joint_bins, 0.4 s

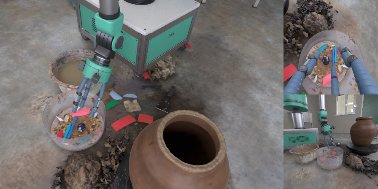R joints 61 89 24 69 18 -38 105, 319 -642 160, 10 -58 -81, -11 -81 57, 64. Torso joints 7. Camera 793 -916 855, -39 54 -74, 73 67 10

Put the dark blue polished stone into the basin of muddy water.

125 158 108 100 187 153 73 128 128
